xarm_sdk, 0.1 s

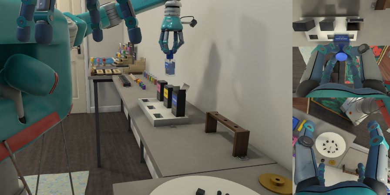R 295 -140 324, 0 0 -100, 0 100 0, 126, tips 0 -73 123, 72 0 123, 0 72 123, -72 0 123. L 381 496 269, -1 -1 -100, 91 -41 0, 18, tips 0 14 120, 13 0 120, 0 -18 122, -19 0 122. Base. Camera 424 -423 321, -14 96 -25, 99 15 1
right.set_servo_cartesian([294.8, -140.2, 324.0, 180.0, -0.1, -180.0])
right.set_gripper_position(850)
right.move_thumb(0.0, -72.6, 123.2)
right.move_index(72.4, 0.0, 123.3)
right.move_middle(0.0, 72.4, 123.3)
right.move_ring(-72.4, 0.0, 123.3)
left.set_servo_cartesian([381.2, 495.6, 268.8, -179.9, 0.5, 65.6])
left.set_gripper_position(123)
left.move_thumb(0.0, 13.5, 120.0)
left.move_index(13.2, 0.0, 120.3)
left.move_middle(0.0, -18.2, 122.1)
left.move_ring(-18.7, 0.0, 122.3)
base.move(0.0, 0.0, 0.0)

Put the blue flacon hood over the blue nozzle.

right.set_servo_cartesian([294.6, -140.4, 323.9, 179.9, -0.1, -180.0])
left.set_servo_cartesian([408.0, 463.1, 258.8, -180.0, 0.5, 65.6])
left.set_gripper_position(25)
left.move_thumb(0.0, -14.0, 98.1)
left.move_index(-24.9, 0.0, 84.3)
left.move_middle(0.0, 24.9, 82.9)
left.move_ring(24.2, 0.0, 82.8)
